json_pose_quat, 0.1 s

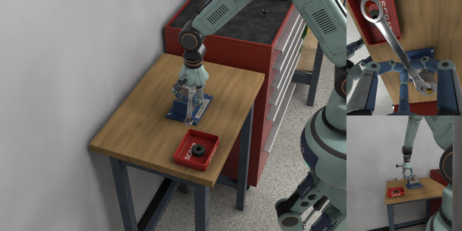R 435 -152 116, 2 2 -100, 36 -93 -1, 11, tips 0 -8 133, 21 12 133, -7 3 133. Base. Camera 538 982 1054, -2 -75 -66, -100 7 -5
{"arm": {"position": [0.435, -0.152, 0.116], "rotation": [0.008, -0.983, -0.185, -0.010], "gripper": 0.011, "thumb": [0.000, -0.008, 0.133], "index": [0.021, 0.012, 0.133], "middle": [-0.007, 0.003, 0.133]}, "base": [0.000, 0.000, 0.000]}

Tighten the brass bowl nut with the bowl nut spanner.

{"arm": {"position": [0.435, -0.157, 0.116], "rotation": [-0.001, -0.980, -0.198, -0.014], "gripper": 0.000, "thumb": [0.000, -0.005, 0.130], "index": [0.015, 0.009, 0.130], "middle": [-0.002, 0.001, 0.129]}}
